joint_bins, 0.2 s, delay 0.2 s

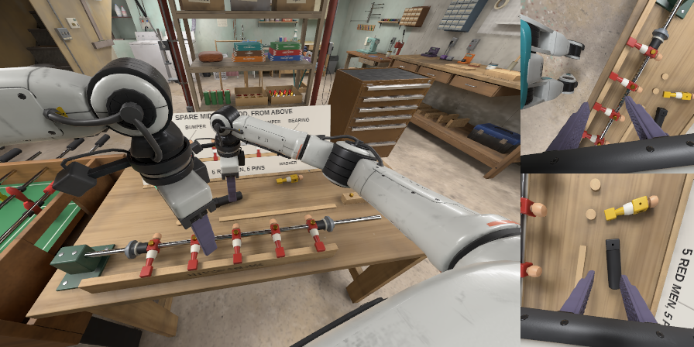R joints 74 16 -69 67 -109 97 -31, 561 -93 907, 0 5 -100, 98 -21 -1, 50. L joints 109 18 -93 108 -72 88 -159, 358 16 1039, 0 0 -100, 93 37 0, 70. Torso joints 381. Base. Head -22 42. Camera 148 -31 1357, 69 -28 -67, -37 -93 0

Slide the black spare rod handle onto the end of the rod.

129 123 126 121 128 126 118 99 128 128 128 128 128 128 128 139 128 128 128 128 128 128
